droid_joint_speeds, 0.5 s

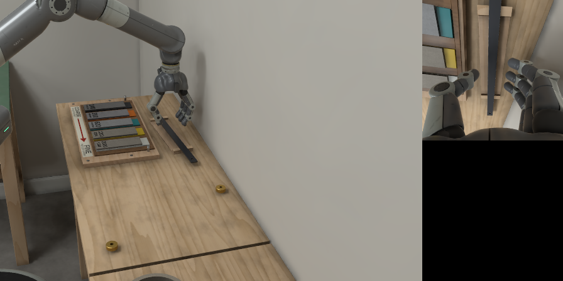R joints -37 49 -3 70 -17 71 -14, 613 398 71, 0 0 -100, 88 48 0, 57, tips 0 -41 176, 30 40 178, 0 39 178, -30 39 178. Torso joints 750. Base. Camera 870 -1308 911, -6 88 -47, 100 9 4

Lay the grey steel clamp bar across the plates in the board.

[0.00, 0.07, 0.01, 0.03, 0.04, -0.13, 0.05, 0.76, 0.000, 0.021, 0.000, 0.000, -0.023, 0.000, 0.000, -0.022, 0.000, 0.000, -0.022, 0.000, 0.000, 0.000, 0.000, 0.000]
